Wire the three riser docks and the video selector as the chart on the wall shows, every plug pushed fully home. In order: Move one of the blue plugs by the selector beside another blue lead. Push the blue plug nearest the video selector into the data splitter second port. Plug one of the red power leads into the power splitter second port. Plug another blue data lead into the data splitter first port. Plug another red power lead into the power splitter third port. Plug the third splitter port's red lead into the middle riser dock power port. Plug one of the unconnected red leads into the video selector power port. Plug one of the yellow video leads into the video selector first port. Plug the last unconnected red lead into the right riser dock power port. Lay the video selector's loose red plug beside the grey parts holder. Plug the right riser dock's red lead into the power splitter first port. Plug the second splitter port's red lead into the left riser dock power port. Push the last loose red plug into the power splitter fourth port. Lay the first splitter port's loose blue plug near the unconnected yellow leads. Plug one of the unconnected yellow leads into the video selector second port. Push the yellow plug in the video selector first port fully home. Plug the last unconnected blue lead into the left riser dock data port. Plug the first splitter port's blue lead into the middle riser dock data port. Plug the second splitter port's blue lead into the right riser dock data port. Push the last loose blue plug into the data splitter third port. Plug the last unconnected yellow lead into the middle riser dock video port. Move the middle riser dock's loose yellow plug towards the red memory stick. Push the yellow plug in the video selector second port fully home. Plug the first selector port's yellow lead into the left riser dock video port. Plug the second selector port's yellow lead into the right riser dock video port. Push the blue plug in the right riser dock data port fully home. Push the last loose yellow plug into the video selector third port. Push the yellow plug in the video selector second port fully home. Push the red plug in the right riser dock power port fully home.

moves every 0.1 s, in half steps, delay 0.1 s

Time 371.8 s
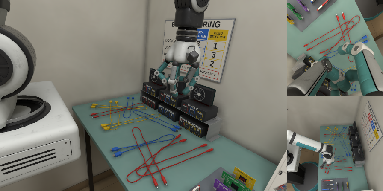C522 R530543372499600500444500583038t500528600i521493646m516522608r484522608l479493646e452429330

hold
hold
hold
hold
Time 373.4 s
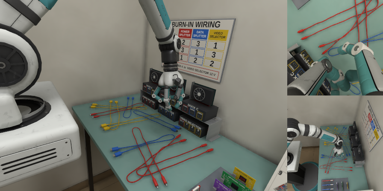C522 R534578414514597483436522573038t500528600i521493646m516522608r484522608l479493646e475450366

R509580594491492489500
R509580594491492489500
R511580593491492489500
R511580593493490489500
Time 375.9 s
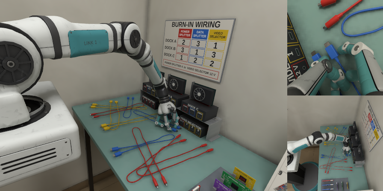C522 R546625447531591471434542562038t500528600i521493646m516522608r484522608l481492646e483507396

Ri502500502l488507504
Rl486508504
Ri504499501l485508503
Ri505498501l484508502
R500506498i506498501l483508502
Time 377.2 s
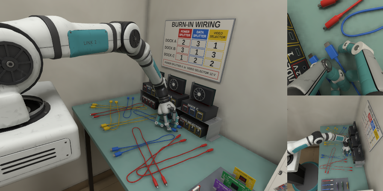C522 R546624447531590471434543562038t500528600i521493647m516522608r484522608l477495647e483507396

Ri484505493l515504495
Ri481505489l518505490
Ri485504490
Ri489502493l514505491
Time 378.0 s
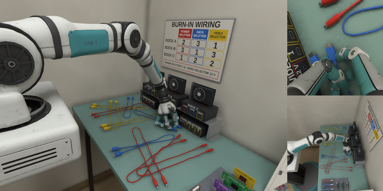C522 R547625448532591472434542562038t500528600i510499642m516522608r484522608l482494646e483507396

hold
Ri491498495l513507493
hold
hold
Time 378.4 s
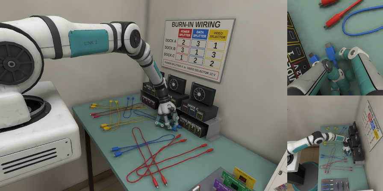C522 R547625448532591472434542562038t500528600i510499642m516522608r484522608l482494646e483507396

hold
hold
hold
R495496492
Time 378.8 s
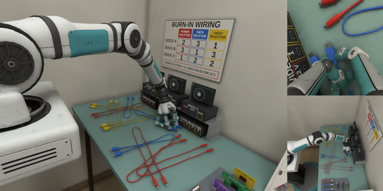C522 R547625448532591472434542562038t500528600i510499642m516522608r484522608l482495646e483507396

R495484492
R498464496l514504493
R500452498i491499495l514501493
R500468496i490500494l515500493
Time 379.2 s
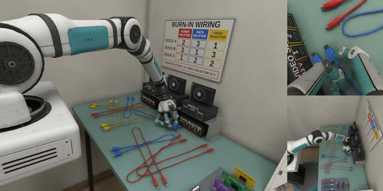C522 R546619447531591471434542562038t500528600i510498643m516522608r484522608l482498646e482501395

R500488498i490501494
Rl515500492
Ri489502494
hold
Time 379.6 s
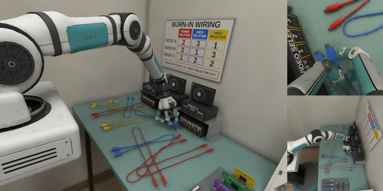C522 R546617447531591471434542562038t500528600i511499643m516522608r484522608l483496646e482501395

hold
hold
hold
R489482493500504500500
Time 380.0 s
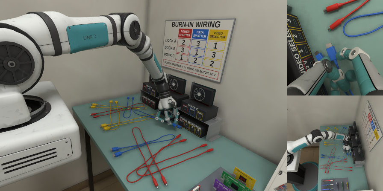C522 R546617447531591471434542562038t500528600i511501643m516522608r484522608l484495645e482501395

R473470488500512500500
R446472482500522500500
R424484474500530500500
R413490471500534500500
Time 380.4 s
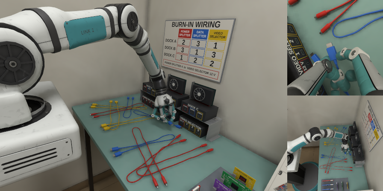C522 R535613444526591467444542571038t500528600i511501643m516522608r484522608l484494645e478492395

R413494471500534502500
R413496471500536502500
R413496471500536502500
R413496469500536500500
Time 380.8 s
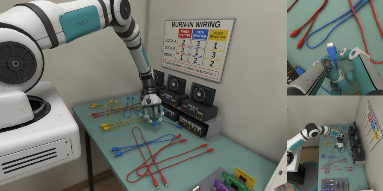C522 R516612438517591461465542584038t500528600i511501643m516522608r484522608l484494645e472484396

R413496469500536500500
R413498469500534502500
R413500471500534502500
R415502469500536502500
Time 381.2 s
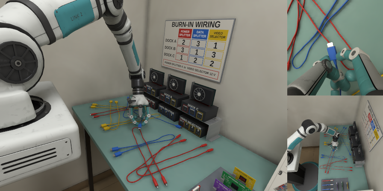C522 R496612432506591459488542590038t500528600i511501643m516522608r484522608l484494645e466478395

R415504469500536502500
R415508469500534502500
R417516470500532502500
R436530475500526502500
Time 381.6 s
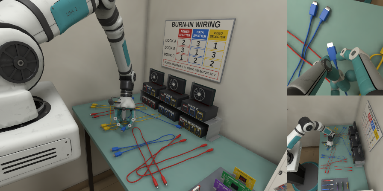C522 R477614425495591458512542590038t500528600i511501643m516522608r484522608l484494645e461474395

R457542483500520502500
R477542490
R494534494
R500518498500500500500
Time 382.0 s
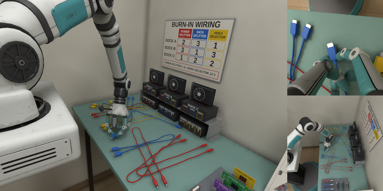C522 R471623423491591459519542589038t500528600i511501643m516522608r484522608l484494645e460479398

hold
hold
hold
Ri509497500l491497499
hold
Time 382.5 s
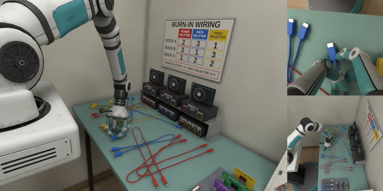C522 R471624423491591458519542588038t500528600i511501643m516522608r484522608l484494645e460480399

Ri509497500l491497499
Ri509496500l495499501
Ri505495502l500501502
Ri502496503l503502502
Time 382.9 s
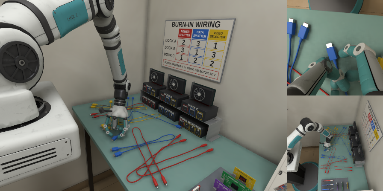C522 R471624423491591459519542588038t500528600i522497642m516522608r484522608l475491645e460480399

Ri499497503
Ri498499502
hold
hold
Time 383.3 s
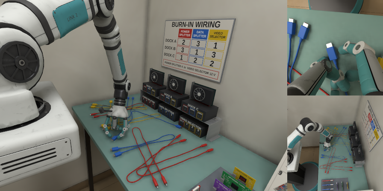C522 R471624423491591459519542588038t500528600i522493646m516522608r484522608l478493646e460480399

R500480498
R500460504
R504448522
R507448538
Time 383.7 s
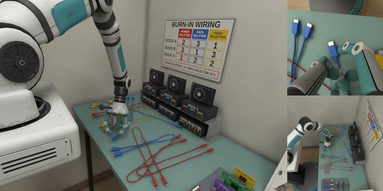C522 R471617426491591459519542589038t500528600i521494646m516522608r484522608l478493646e460476397

R509462537
R506478524
R503488510
hold
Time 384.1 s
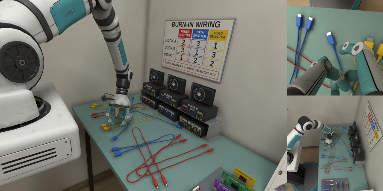C522 R473611432491591459519542588038t500528600i521494646m516522608r484522608l478493646e459475396

hold
hold
R514498503500486500500
R529496510498472500500
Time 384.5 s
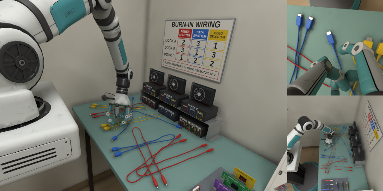C522 R474611432493591458515542589038t500528600i521494646m516522608r484522608l478493646e459475397

R541494515496458500500
R552492518494446500500
R558490521494442498500
R558492519496442496500
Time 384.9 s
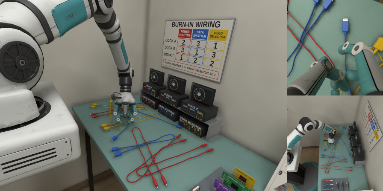C522 R486610436509589455482546587038t500528600i521494646m516522608r484522608l478493646e460479398

R558492517496442496500
R558490517496440496500
R558492517496440496500
R557492516496442494500
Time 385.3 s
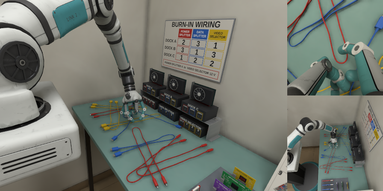C522 R499609441529587460447549569038t500528600i521494646m516522608r484522608l478493646e460480399

R557492516498442494500
R557494516498442494500
R559494515498442494500
R559496513500440494500
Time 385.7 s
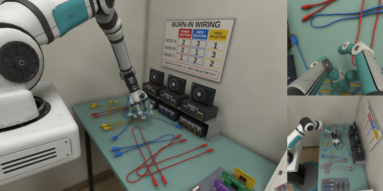C522 R513608445547585475425553539038t500528600i521494646m516522608r484522608l478493646e462478397

R561496513500440494500
R561496513500442494500
R561498511502442494500
R563500511502442494500
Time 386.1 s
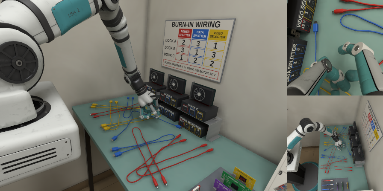C522 R527607449557582498418557502038t500528600i521494646m516522608r484522608l478493646e467475393

R563502513502440494500
R563504513504442494500
R557508510504450496500
R549512506504456498500
